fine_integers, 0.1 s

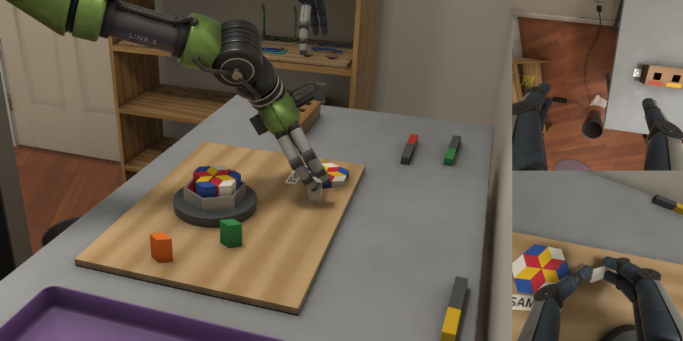R 592 69 56, 58 -9 -81, 22 -94 26, 14, tips 0 -16 146, 12 16 146, -12 15 147. L 433 584 147, 7 7 -99, 2 -100 -7, 126, tips 0 75 145, 12 -74 147, -12 -74 147. Camera 816 -798 491, -32 84 -43, 94 35 0
59243,6903,5588,27932,4297,8788,1393,0,-1581,14577,1151,1558,14637,-1152,1487,14725,43319,58450,14656,-30652,-197,-1136,12610,0,7519,14542,1151,-7410,14652,-1152,-7410,14652

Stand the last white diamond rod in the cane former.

59222,6940,5793,27932,4298,8787,1154,0,-1463,14460,1152,1586,14634,-1151,1187,14625,43314,58448,14669,-30641,-197,-1153,12610,0,7520,14542,1151,-7410,14652,-1152,-7410,14652
